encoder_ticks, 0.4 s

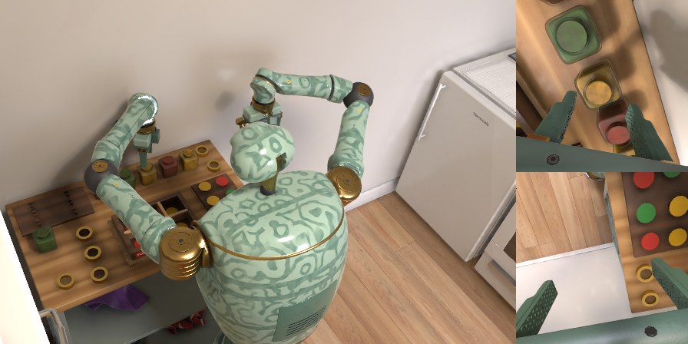R joints 127 48 -94 115 -108 118 -152, 431 -200 1065, 0 0 -100, 0 100 0, 110. L joints 104 20 -88 71 130 -114 -38, 596 116 965, 0 -1 -100, 80 -59 0, 58. Torso joints 259. Base. Camera -627 591 2238, 56 -43 -71, -52 -85 10
3487,2592,973,3359,818,3392,318,110,3235,2277,1042,2855,3527,748,1618,58,259,0,0,2048

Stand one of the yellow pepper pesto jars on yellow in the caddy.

3487,2592,973,3358,818,3393,318,110,3216,2287,1043,2871,3504,765,1614,58,259,0,0,2048
